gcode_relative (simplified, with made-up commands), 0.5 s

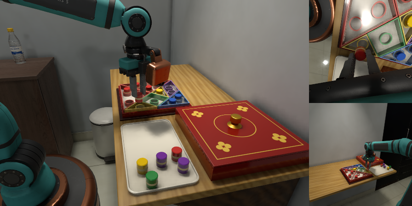R 503 36 89, 0 -1 -100, 80 60 -1, 26. Camera 499 -579 366, 8 88 -46, 100 -10 0

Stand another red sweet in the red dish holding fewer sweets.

G91 G1 X2.4 Y84.7 Z-5.9 A0.0 B0.0 C0.0 S23.1
